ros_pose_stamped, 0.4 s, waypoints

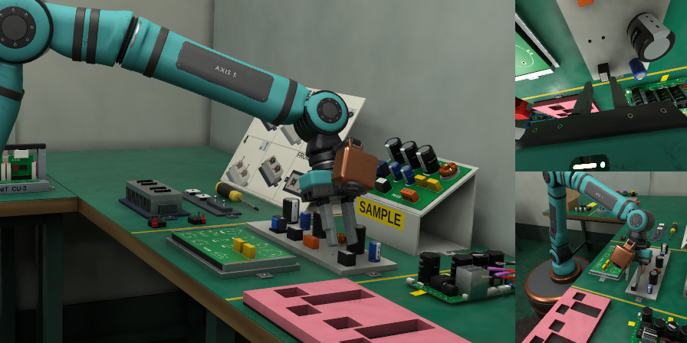R 586 -553 59, -15 -40 -90, 94 -34 -1, 31. Camera -610 -1416 442, 73 66 -18, 67 -74 4
pose: {position: {x: 0.5857, y: -0.5527, z: 0.0585}, orientation: {x: 0.797, y: 0.563, z: -0.182, w: 0.122}}
gripper: {position: 0.0305}

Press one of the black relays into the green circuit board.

pose: {position: {x: 0.5928, y: -0.5583, z: 0.0577}, orientation: {x: 0.796, y: 0.563, z: -0.181, w: 0.125}}
